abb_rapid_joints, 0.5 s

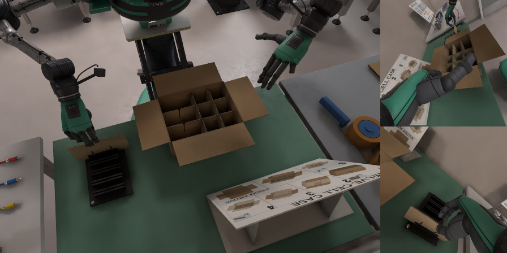R joints 71 82 -68 119 59 -57 44, 507 -319 132, 5 0 -100, 100 2 5, 15, tips 15 32 125, 24 62 125, 6 62 126, -10 40 66, -22 39 59. L joints 50 50 -13 95 87 -99 -38, 501 292 219, -1 -1 -100, -43 90 0, 66, tips 115 -41 51, 23 -120 117, 4 -123 122, -14 -121 116, -17 -40 55. Torso joints 238. Base. Camera 965 -134 812, -50 15 -85, 30 95 -1
T_ROB_R: MoveAbsJ [71.2,82.0,-68.0,119.1,58.6,-57.2,43.8], vmax, fine, tool0;
T_ROB_R: g_MoveTo 15.0;
T_ROB_R: Set_thumb [15.2,31.6,124.7];
T_ROB_R: Set_index [23.8,61.5,125.2];
T_ROB_R: Set_middle [6.0,61.6,125.6];
T_ROB_R: Set_ring [-9.9,39.8,65.7];
T_ROB_R: Set_little [-21.6,39.2,59.3];
T_ROB_L: MoveAbsJ [50.4,50.3,-12.7,95.4,87.4,-98.9,-38.4], vmax, fine, tool0;
T_ROB_L: g_MoveTo 65.8;
T_ROB_L: Set_thumb [115.3,-41.0,50.5];
T_ROB_L: Set_index [22.7,-120.2,117.4];
T_ROB_L: Set_middle [4.1,-123.3,122.1];
T_ROB_L: Set_ring [-13.8,-120.7,116.3];
T_ROB_L: Set_little [-16.9,-39.6,54.7];
Set_torso [238.1];
Set_base [0.0,0.0,0.0];

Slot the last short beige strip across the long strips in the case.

T_ROB_R: MoveAbsJ [68.2,81.9,-69.7,118.9,54.2,-53.5,46.3], vmax, fine, tool0;
T_ROB_R: g_MoveTo 14.8;
T_ROB_R: Set_thumb [15.2,31.2,124.6];
T_ROB_R: Set_index [23.8,61.8,125.3];
T_ROB_R: Set_middle [6.0,61.7,125.6];
T_ROB_R: Set_ring [-9.9,39.7,65.4];
T_ROB_R: Set_little [-21.5,39.2,59.0];
T_ROB_L: Set_thumb [115.4,-40.9,50.5];
T_ROB_L: Set_index [22.4,-120.4,117.2];
T_ROB_L: Set_middle [4.2,-123.5,122.1];
T_ROB_L: Set_ring [-13.9,-120.7,116.3];
T_ROB_L: Set_little [-16.8,-39.3,55.0];
Set_base [-0.1,0.1,0.0];
